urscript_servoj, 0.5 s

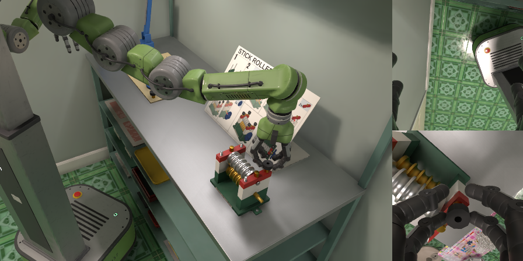R joints 83 60 -1 48 129 136 124, 152 -806 159, 0 0 -100, 21 -98 0, 16, tips 18 -16 147, 18 16 146, -18 20 147, -18 -20 148. L joints 10 -38 94 62 74 -163 131, 418 256 162, 0 0 -100, -38 -92 0, 126, tips 18 74 147, 18 -74 147, -18 -74 147, -18 74 147. Torso joints 712. Base. Camera -535 -936 809, 68 36 -63, 48 -88 2
servoj([1.4534, 1.0422, -0.0095, 0.8334, 2.2461, 2.3783, 2.1562]) # right
rq_move(222) # right
set_thumb([0.018, -0.016, 0.147]) # right
set_index([0.018, 0.016, 0.146]) # right
set_middle([-0.018, 0.020, 0.147]) # right
set_ring([-0.018, -0.020, 0.148]) # right
servoj([0.1789, -0.6625, 1.6439, 1.0760, 1.2875, -2.8514, 2.2864]) # left
rq_move(0) # left
set_thumb([0.018, 0.074, 0.147]) # left
set_index([0.018, -0.074, 0.147]) # left
set_middle([-0.018, -0.074, 0.147]) # left
set_ring([-0.018, 0.074, 0.147]) # left
set_torso([0.712])
set_base([0.000, 0.000, 0.0000])

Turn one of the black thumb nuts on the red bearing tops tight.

servoj([1.4525, 1.0241, 0.0039, 0.8501, 2.2436, 2.3901, 2.1111]) # right
rq_move(181) # right
set_thumb([0.018, -0.026, 0.147]) # right
set_index([0.018, 0.026, 0.146]) # right
set_middle([-0.018, 0.014, 0.141]) # right
set_ring([-0.018, -0.016, 0.142]) # right
servoj([0.1814, -0.6607, 1.6413, 1.0765, 1.2880, -2.8510, 2.2840]) # left
set_base([0.000, 0.000, 0.0001])
